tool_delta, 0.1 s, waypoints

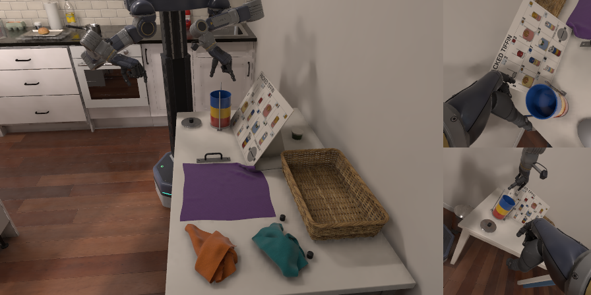R -372 504 1284, 21 98 1, 98 -21 0, 38, tips 15 10 124, 15 84 126, 6 44 74, -10 40 66, -21 39 59. L 8 516 1375, 5 99 13, -91 -1 41, 71, tips 15 12 123, 15 -105 124, 6 -43 74, -10 -40 66, -21 -39 60. Base. Camera 1604, 0 55 83, 100 0 0

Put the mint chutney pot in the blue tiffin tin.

R501501500500500500501t500500501i500500500m500500500r500500499l500500500 L464499504500499499499t500499501i500500500m500500501r500500500l500500500 B500500500
